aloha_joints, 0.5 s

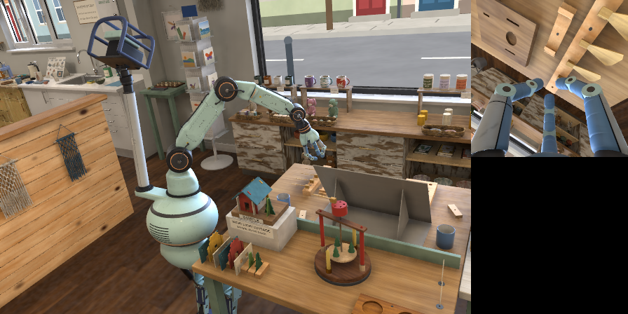R joints 49 33 87 7 34 -137, 407 -495 146, 21 -29 -93, 14 95 -26, 24, tips 0 -20 146, 18 10 146, -17 10 146. Torso joints 282. Base. Camera -1190 -1162 987, 73 53 -42, 53 -84 -14
[0.863, 0.583, 1.514, 0.117, 0.597, -2.385, 0.17, 0.000, -0.020, 0.146, 0.018, 0.010, 0.146, -0.017, 0.010, 0.146, 0.282, 0.000, 0.000, 0.000]

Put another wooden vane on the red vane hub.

[0.799, 0.935, 0.971, 0.074, 1.103, -2.363, 0.17, 0.000, -0.020, 0.146, 0.018, 0.010, 0.146, -0.017, 0.010, 0.146, 0.282, 0.000, 0.000, 0.000]
